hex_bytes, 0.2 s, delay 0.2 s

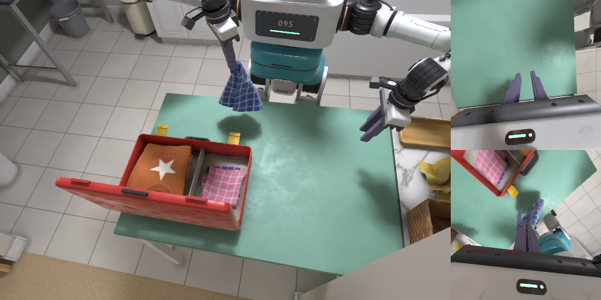R -37 617 665, 14 99 -1, -40 7 92, 2. L 364 770 488, -20 98 4, 19 0 98, 26. Base. Camera 932, -8 86 50, 100 9 0

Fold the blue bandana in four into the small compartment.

6D56DB7B8804717813F87800800800800800800CB0800800800
